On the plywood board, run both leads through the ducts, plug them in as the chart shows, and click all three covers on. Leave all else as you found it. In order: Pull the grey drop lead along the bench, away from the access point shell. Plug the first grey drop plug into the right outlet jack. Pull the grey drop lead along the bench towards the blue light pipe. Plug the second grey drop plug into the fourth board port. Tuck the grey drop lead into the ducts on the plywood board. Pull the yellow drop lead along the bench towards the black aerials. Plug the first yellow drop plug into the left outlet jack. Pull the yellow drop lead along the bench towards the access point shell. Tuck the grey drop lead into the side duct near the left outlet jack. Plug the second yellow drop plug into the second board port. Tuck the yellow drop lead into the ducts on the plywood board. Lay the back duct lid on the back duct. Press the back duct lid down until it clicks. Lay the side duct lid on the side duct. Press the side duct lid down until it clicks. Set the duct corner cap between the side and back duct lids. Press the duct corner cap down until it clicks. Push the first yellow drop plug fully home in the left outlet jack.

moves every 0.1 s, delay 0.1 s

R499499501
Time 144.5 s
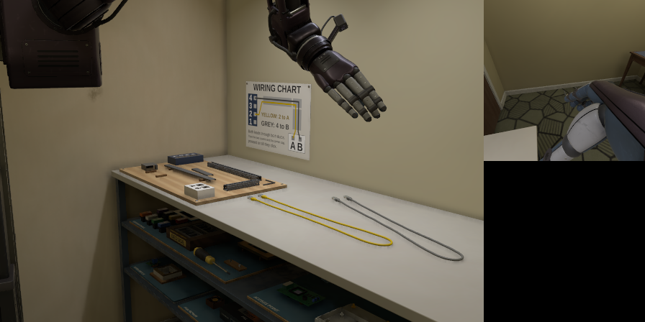C511 R555514454561579504506500400081t513490603i518589604m503590605r489590602l476588586e505435433

B504500504
B513501513
B525503526
R503502504 B537506537
B547507546
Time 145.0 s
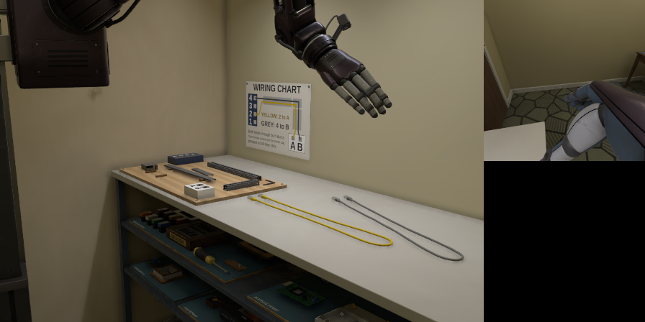C511 R561513464561579507511501401081t513490603i518589604m503590605r489590602l476588586e511435440

B553508553
B555508555
B554508555
B550508551
B543507544
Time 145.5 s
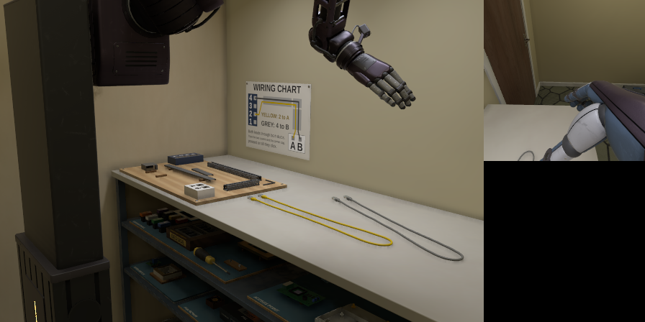C511 R586514514558579519531500405081t513490603i518589604m503590605r489590602l476588586e539435477

B535505535
B522503523
B510501510
hold
hold
